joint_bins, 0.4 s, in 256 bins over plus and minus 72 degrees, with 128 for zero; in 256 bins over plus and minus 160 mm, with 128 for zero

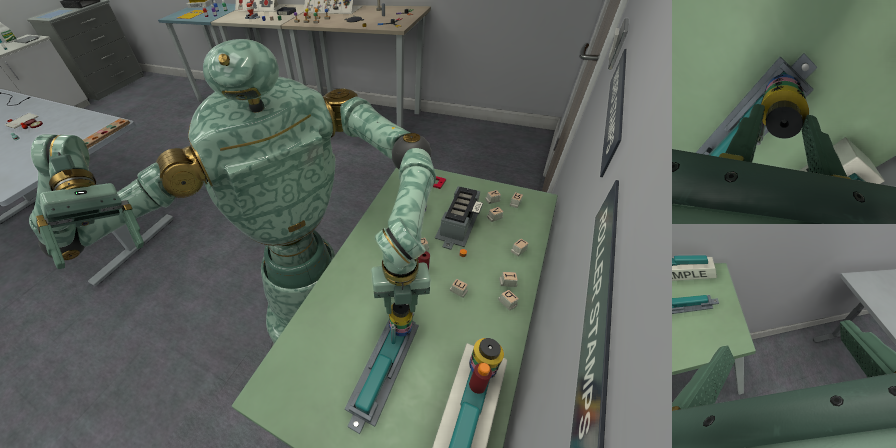R joints 12 77 62 138 -132 118 -32, 377 -403 386, 87 3 -49, 25 -88 40, 110. L joints 102 8 -89 55 -126 111 163, 617 63 109, 1 0 -100, 48 88 1, 41. Torso joints 270. Base. Camera 962 -195 805, -66 27 -70, 48 87 -12

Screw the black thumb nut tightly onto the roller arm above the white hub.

128 128 128 128 128 128 128 255 128 128 128 128 128 129 132 94 128 128 128 128
